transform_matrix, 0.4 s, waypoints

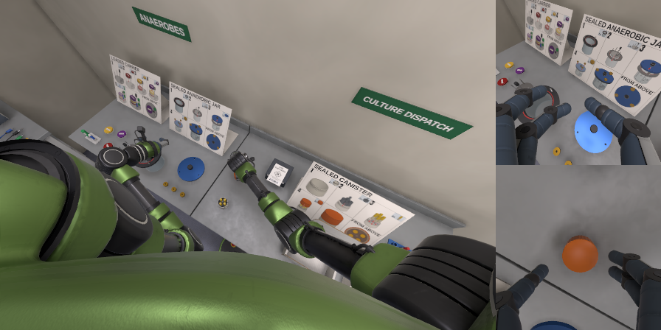R 493 139 892, 0 0 -100, -93 -37 0, 80, tips 0 -49 145, 12 48 147, -12 48 147. L 454 473 1148, 72 30 -62, 30 -95 -10, 33, tips 0 17 145, 12 -49 146, -12 -16 147. Base. Camera 95 14 1789, 44 8 -89, 18 -98 0
right matrix: 0.366 -0.931 0.000 0.493 -0.931 -0.366 -0.004 0.139 0.004 0.001 -1.000 0.892; gripper: 0.080; thumb: 0.000 -0.049 0.145; index: 0.012 0.048 0.147; middle: -0.012 0.048 0.147
left matrix: 0.619 0.305 0.724 0.454 0.120 -0.947 0.297 0.473 0.776 -0.097 -0.623 1.148; gripper: 0.033; thumb: 0.000 0.017 0.145; index: 0.012 -0.049 0.146; middle: -0.012 -0.016 0.147
base: 0.000 0.000 0.000

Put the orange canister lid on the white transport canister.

right matrix: 0.368 -0.930 -0.002 0.490 -0.930 -0.368 -0.003 0.137 0.002 0.003 -1.000 0.847; thumb: 0.000 -0.049 0.146
left matrix: 0.619 0.305 0.724 0.455 0.120 -0.947 0.297 0.473 0.776 -0.097 -0.623 1.148; index: 0.012 -0.050 0.147; middle: -0.012 -0.016 0.146
